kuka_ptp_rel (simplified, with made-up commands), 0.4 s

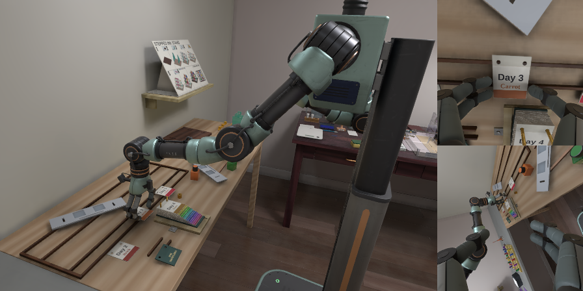R joints -29 13 139 60 -72 130, 331 -74 251, 35 79 -50, -30 -41 -86, 67, tips 0 -43 142, 12 41 143, -12 41 143. L joints 31 13 50 11 -81 88, 562 364 19, 0 0 -100, 12 -99 0, 57, tips 0 38 135, 12 -36 137, -12 -36 137. Torso joints 833. Base. Camera -8 975 615, 40 -83 -39, -89 -45 5

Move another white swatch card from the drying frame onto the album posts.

R: PTP_REL {A1 0.27, A2 -0.37, A3 -0.13, A4 -0.22, A5 -0.39, A6 0.00}
R: GRIP(66.9)
L: PTP_REL {A1 1.15, A2 -0.23, A3 -3.24, A4 -0.22, A5 1.85, A6 0.03}
L: GRIP(56.5)
